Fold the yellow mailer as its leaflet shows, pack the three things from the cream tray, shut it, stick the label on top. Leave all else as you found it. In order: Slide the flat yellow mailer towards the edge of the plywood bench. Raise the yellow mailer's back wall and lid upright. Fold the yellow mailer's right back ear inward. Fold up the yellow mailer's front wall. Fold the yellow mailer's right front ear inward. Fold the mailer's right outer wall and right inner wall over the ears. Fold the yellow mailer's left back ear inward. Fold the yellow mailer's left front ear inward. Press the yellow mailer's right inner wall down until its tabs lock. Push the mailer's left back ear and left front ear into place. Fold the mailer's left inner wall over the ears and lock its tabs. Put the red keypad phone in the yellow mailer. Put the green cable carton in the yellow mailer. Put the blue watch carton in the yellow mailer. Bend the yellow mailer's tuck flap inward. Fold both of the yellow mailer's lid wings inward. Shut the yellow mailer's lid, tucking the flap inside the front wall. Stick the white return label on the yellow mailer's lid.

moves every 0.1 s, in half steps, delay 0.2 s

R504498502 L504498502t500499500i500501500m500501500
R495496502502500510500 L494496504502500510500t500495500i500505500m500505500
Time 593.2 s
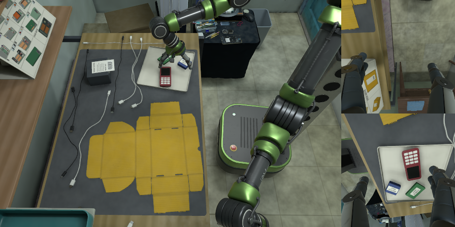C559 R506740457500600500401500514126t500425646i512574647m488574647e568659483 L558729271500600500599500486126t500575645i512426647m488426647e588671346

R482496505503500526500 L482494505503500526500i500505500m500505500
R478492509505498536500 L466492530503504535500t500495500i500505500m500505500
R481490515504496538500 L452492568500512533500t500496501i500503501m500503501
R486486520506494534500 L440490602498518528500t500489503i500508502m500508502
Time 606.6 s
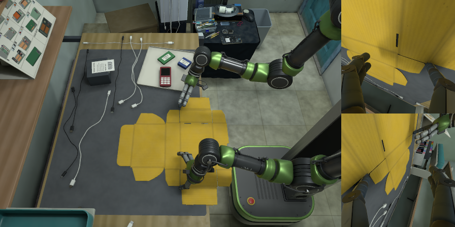C559 R512752408460543419503412453126t500428646i512574647m488574647e618718424 L511761332462586533496534406121t500570645i512432647m488432647e617718313

R465478509487504496500 L523462503506496501500t500495501
R459478520478506501500 L556454520503496506500t500500499
R458482527474506502500t500490494 L589466537501496508500t500503499
R458486527472506504500t500496498 L606484546499496508500t500504499
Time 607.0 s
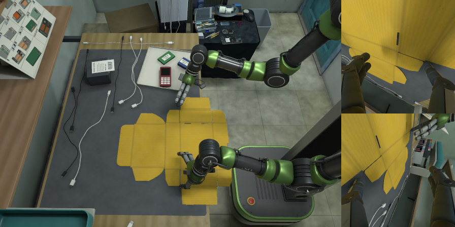C559 R508749409460540417500410456126t500415640i512574647m488574647e614717425 L512758331462586534498537407115t500564647i512432647m488432647e616718313

R457490525473506506500t500501500 L611496550499498508500
R457494521471506507500t500505503 L611502550499498506500
R456498517470506505500t500511506 L609502548501498506500
R456498515472506504500t500512506 L610502548501498508500t500501500
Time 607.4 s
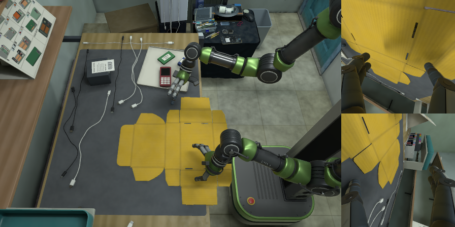C559 R500747413457525414500404472126t500411638i512574647m488574647e608715429 L530755339457584533498536407118t500568646i512432647m488432647e632721311

R457498511472506504500t500510505 L611502550499498508500
R459500508474508504500 L611506550499498508500
R460502504472508504500 L607514549499498506500
R460504502472508504500 L591536541499498506500
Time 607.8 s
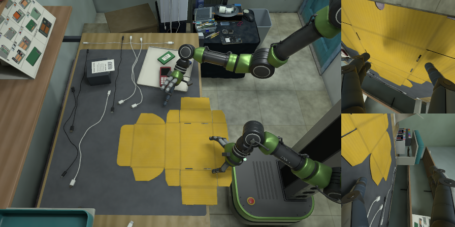C559 R492747415454509412502401489126t500423645i512574647m488574647e600711433 L548755348453582531498535406119t500569646i512432647m488432647e646720304

R460504502472506504500 L563568527499498506500
R464504487477504506500 L534580513501498506500
R476502459483498505500 L515558504
R488500431488494504500
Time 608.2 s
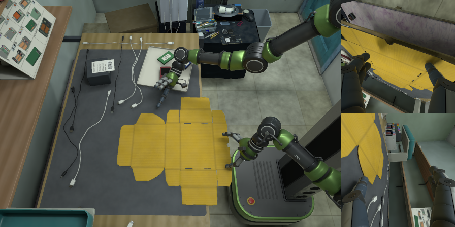C559 R485747416450493414505400505126t500424645i512574647m488574647e592706436 L562762354448580530498534406119t500569646i512432647m488432647e652719295

R495498416490492503500
R499498411493492505500 L504502499500500500500
R498498409493490505500 L502500500
R498498423495492505500 L502490500
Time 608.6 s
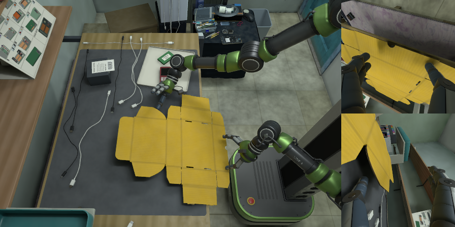C559 R482747405453485413507401513126t500424645i512574647m488574647e586703435 L563768355447580530498534406119t500569646i512432647m488432647e653718293

R501498451496494503500 L500470500
L490450502498500502500
L469436507495502509500
Rt500501500 L444444515491504518500
